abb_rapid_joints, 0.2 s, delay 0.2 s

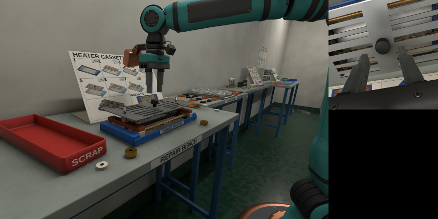R joints -52 0 98 0 83 24, 428 464 136, -1 0 -100, -46 89 0, 44. Camera -136 673 217, 89 -39 -25, -40 -92 3
MoveAbsJ [-51.7,-0.5,97.5,0.1,83.1,24.3], vmax, fine, tool0;
g_MoveTo 43.7;

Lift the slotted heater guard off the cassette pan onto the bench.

MoveAbsJ [-51.8,-0.2,102.2,0.1,78.2,24.4], vmax, fine, tool0;
